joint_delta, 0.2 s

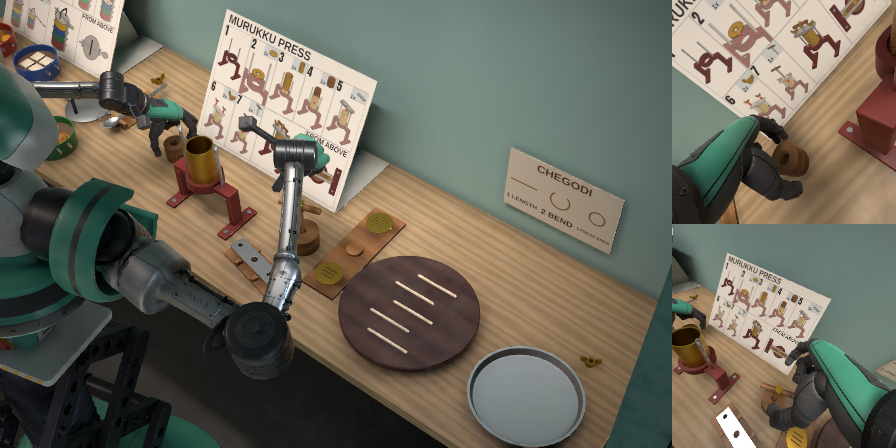R joints 121 109 -100 129 94 -61 31, 414 -342 224, 2 39 -92, 100 -6 0, 43, tips 15 7 120, 15 87 120, 6 43 74, -10 40 66, -22 39 60. L joints 84 35 -90 95 56 -52 37, 568 31 40, -1 1 -100, -85 53 1, 68, tips 15 -5 125, 23 -88 126, 6 -89 125, -10 -40 66, -21 -39 60. Torso joints 232. Base. Camera -671 -970 1445, 61 30 -74, 40 -91 -4

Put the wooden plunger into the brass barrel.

R500500500500500500500499t499500500i500500500m500500500r500500500l500500500 L500500500500500500500484t500490500i500510500m500511500r500500500l500500500
